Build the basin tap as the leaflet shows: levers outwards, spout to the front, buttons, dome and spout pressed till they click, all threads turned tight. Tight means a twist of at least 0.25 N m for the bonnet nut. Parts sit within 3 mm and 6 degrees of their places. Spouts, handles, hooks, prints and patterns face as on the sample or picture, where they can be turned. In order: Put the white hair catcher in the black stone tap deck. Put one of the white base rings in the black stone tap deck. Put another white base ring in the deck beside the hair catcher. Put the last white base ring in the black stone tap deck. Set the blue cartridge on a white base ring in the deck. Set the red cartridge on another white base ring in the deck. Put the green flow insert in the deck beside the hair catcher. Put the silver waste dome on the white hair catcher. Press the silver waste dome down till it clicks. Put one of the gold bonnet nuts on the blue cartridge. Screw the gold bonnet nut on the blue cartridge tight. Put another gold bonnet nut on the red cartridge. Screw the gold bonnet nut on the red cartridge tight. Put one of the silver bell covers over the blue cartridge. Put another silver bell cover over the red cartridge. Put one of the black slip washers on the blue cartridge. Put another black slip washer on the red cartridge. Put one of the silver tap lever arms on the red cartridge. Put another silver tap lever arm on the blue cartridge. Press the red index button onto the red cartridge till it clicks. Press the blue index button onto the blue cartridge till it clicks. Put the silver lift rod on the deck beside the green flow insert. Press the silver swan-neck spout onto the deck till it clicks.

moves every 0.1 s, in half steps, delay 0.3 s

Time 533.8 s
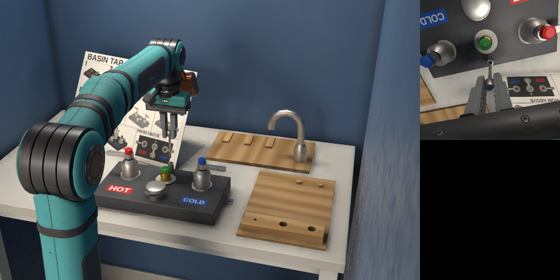C528 R473669573500600500404500528013

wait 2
R501508498
R501520498
R501528498
R501530498
R499536498
R499540498
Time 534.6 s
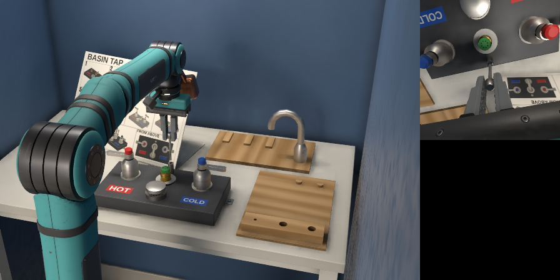C528 R474672573500600500404500528013

R499538498
R499530498
R499516498
hold
hold
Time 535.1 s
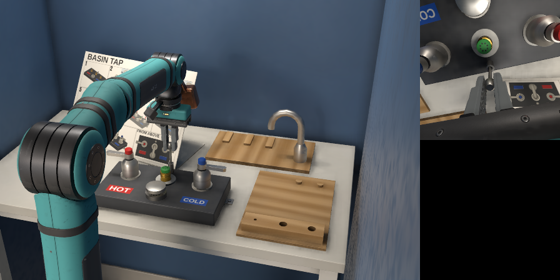C528 R474680573500600500404500528013

hold
R499500498500500500511
hold
hold
hold
R499486498
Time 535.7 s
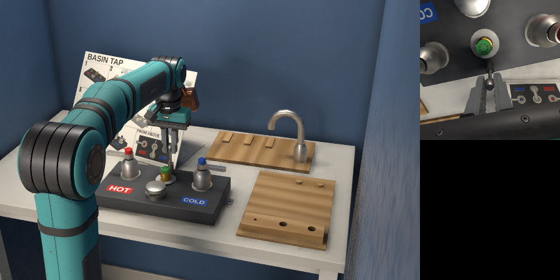C528 R474680573500600500404500528024

R499466498
R506442498500504500500
R515424502500508500500
R540420509500518500500
R570428518500530500500
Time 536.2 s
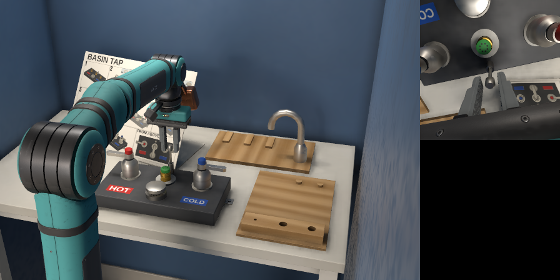C528 R474675573500600500404500528024

R597444527500540500513
R612458531500548500500
R613468529500550500500
R611476528500552500500
R607480526500552500500
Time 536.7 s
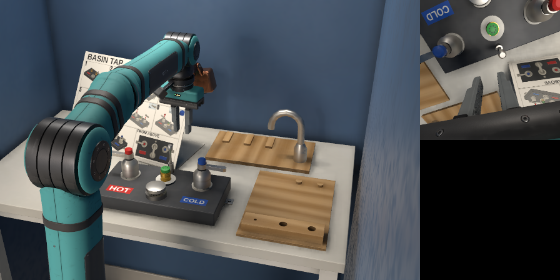C528 R489663578499600500413499549024

R603484527499552498500
R600486527500552497500
R597486526500552497500
R596486525501552499500
R593486524500550500500
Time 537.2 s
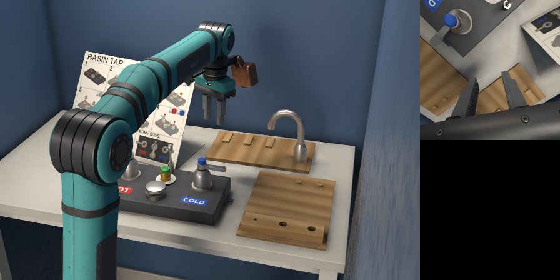C528 R510660584499600500436499576037

R594486525500550500500
R593486526498550499500
R597486525499552497500
R597486527499552497500
R599486526501552498500
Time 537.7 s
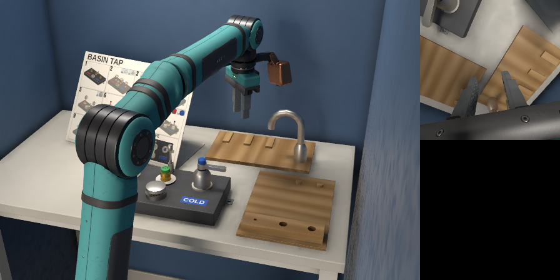C528 R527658588499600500462499593037

R602486527500552500500
R607488529500552500500
R613490532500552500500
R615494532500548498500
R609500529500542498500
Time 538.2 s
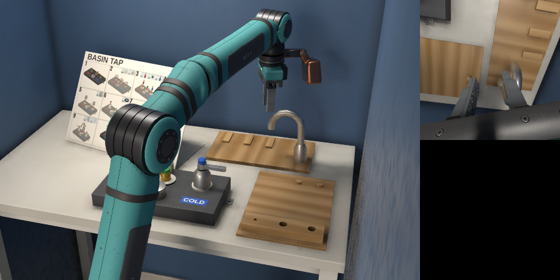C528 R547656594500600500497500600037

R591508524500534498500
R566518519500524500500
R541518511500514500500
R520514505
hold
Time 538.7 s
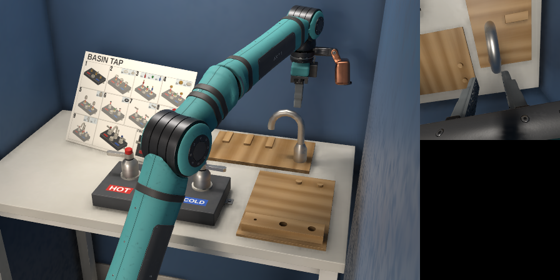C528 R568657600500600500526500597037

hold
R498498499
hold
R498500499
R496514499499500496500
R494530500498500492500
R492550500
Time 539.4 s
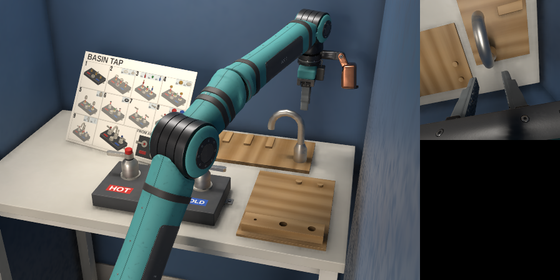C528 R570659600500600500527500596037

R494564500
R498574499
R498576499
R498576499
R498572499
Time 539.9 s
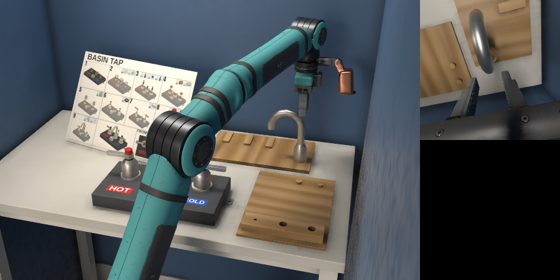C528 R569667601503600499527500596037

R498560499
R498544499
R498524499
R498510499
hold
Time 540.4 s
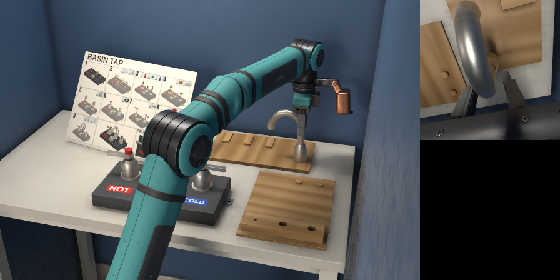C528 R569682601503600499527500596037

hold
hold
R498496499500500500463
hold
hold
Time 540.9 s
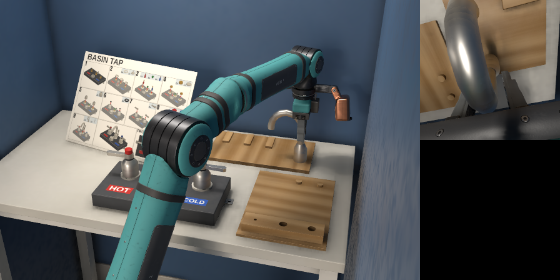C528 R569684601503600499527500596037

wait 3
R498478499
R498460499
R498436499
R495424497
R488414493500496500500
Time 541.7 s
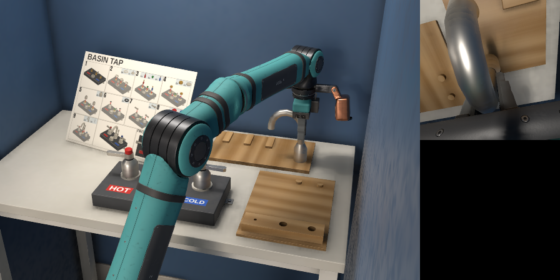C528 R569681601503600499527500596021

R477412484500490500500
R452418462500480500500
R429428437501470502500
R413442416500462502500
R405452405500456502500
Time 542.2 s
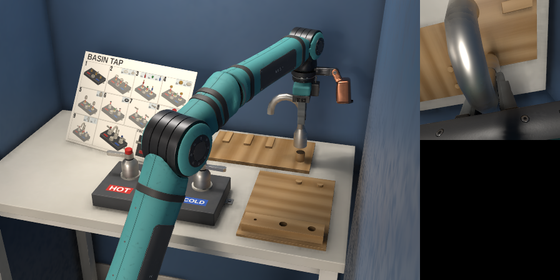C528 R567668599503600499523500597021

R402462407500454502500
R398468412500452502500
R396472420500450502500
R397474427500450502500
R399474436500450502500
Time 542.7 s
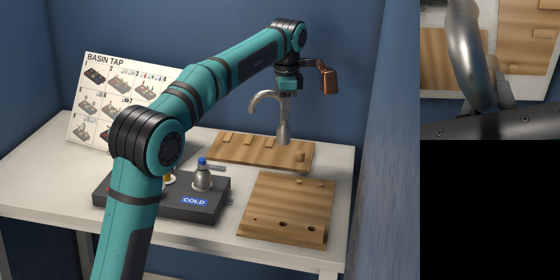C528 R549659582503600500495500600021

R399474442500450502500
R398476449499450502500
R395476454499448502500
R393476460499450502500
R391476468499450502500
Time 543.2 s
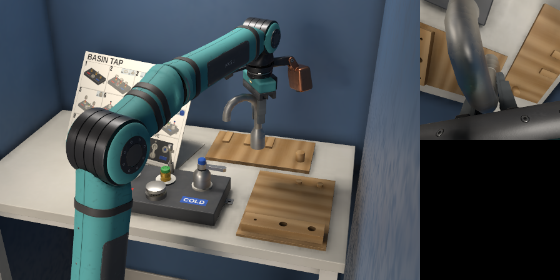C528 R530655570502600501461500592021

R388476473499450502500
R385476477499448502500
R380476481499448502500
R376478487500450503500
R373486496500452503500
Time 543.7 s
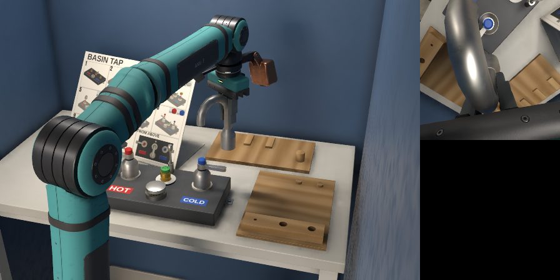C528 R509651564502600501432500573021

R372496501500456503500
R376512505498458501500
R383530505497460502500
R404548500499464503500
R429562496499470503500
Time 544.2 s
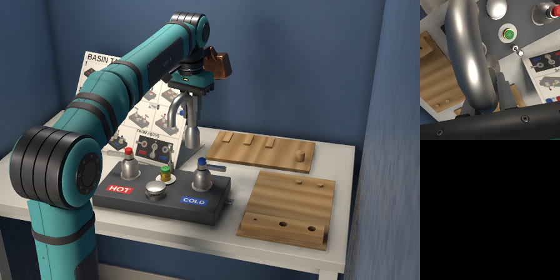C528 R485650563501600501412500548021

R456562494499478503500
R476554494499486503500
R491534497
R497518497
hold
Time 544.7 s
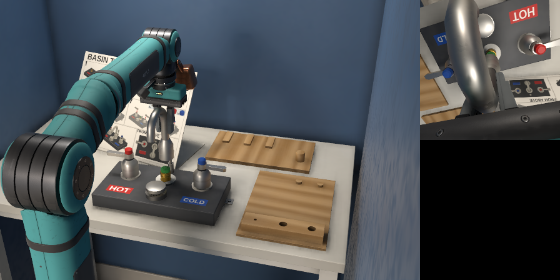C528 R471661563500600500404500529021

R499498498
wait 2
R499506498
R501518496
R501526496
R501528496
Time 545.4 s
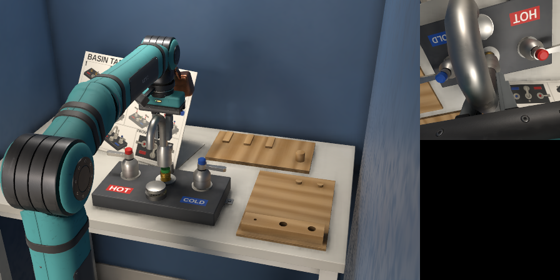C528 R470664563499600500404499528021

R499530498
R499532498
R499536498
R499534498
R499528498
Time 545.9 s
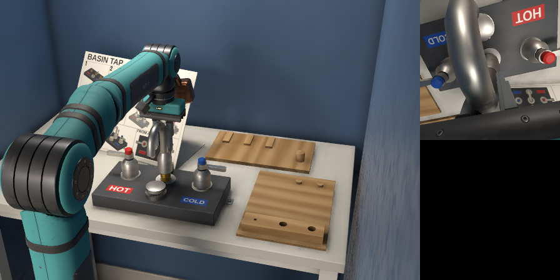C528 R470670563499600500404499528021

R499524498
R499520498
R499520498
R499526498
R499530498
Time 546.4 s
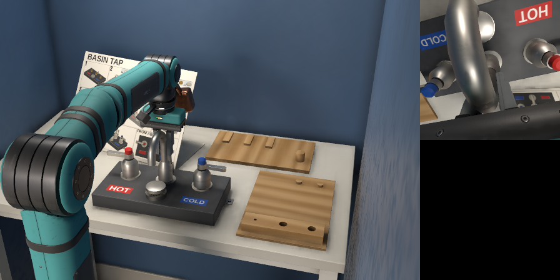C528 R470675562500600500404499528021

R499532498
hold
hold
hold
hold
R499520498
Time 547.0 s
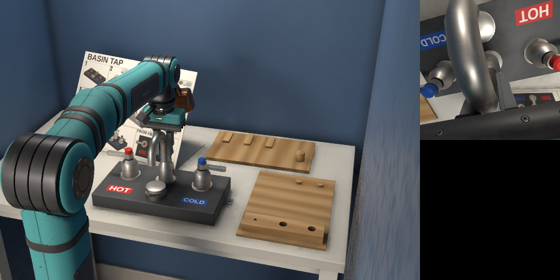C528 R470676563500600500404500528021

R499510498
R499500498
R499492498
hold
hold
R499490496
hold
hold
R499492498500500500510
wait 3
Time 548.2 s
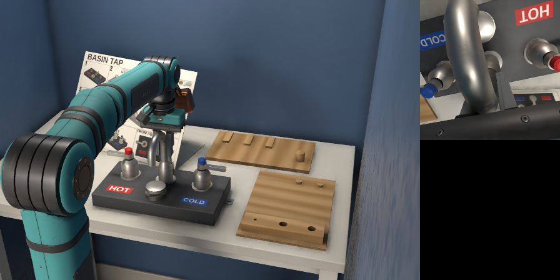C528 R470676563500600500404500528022

R499492498
R499474498
R499446498
R499418498
R499396498
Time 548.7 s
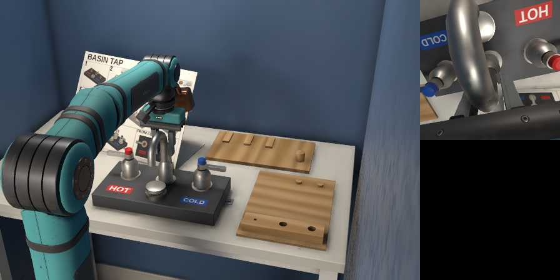C528 R470674563500600500404500528031

R499384496
R497384488
R494388473
R490400459
R490414451500498500500
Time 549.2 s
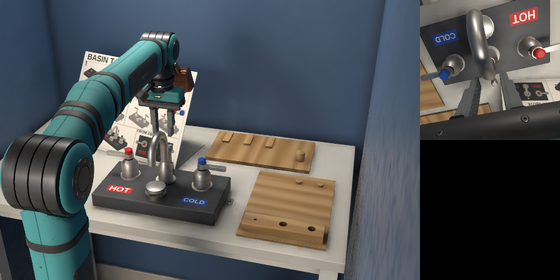C528 R470654562500600500404500528031

R488434453500498500540
R491458461500498500540
R494476471500500500540
R497488482500500500540
R498496492500500500526
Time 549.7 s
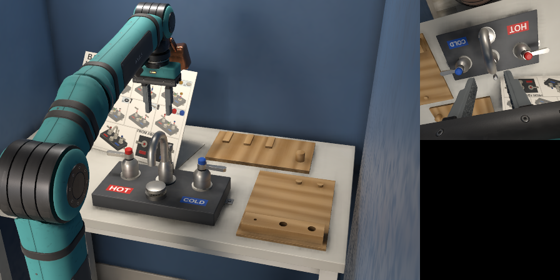C528 R468640555500600500404500528065

R499498496
hold
hold
hold
hold
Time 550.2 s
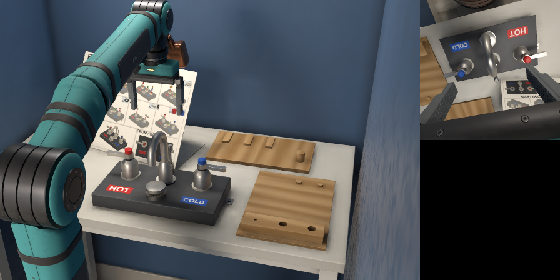C528 R468639553500600500404500527109

hold
hold
hold
hold
hold
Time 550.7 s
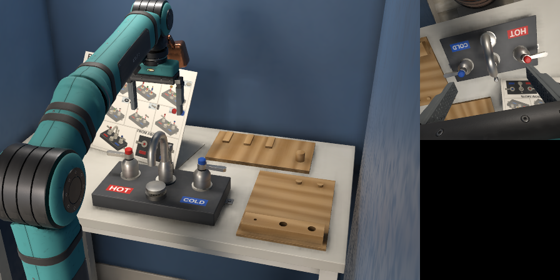C528 R468639553500600500404500527109

done
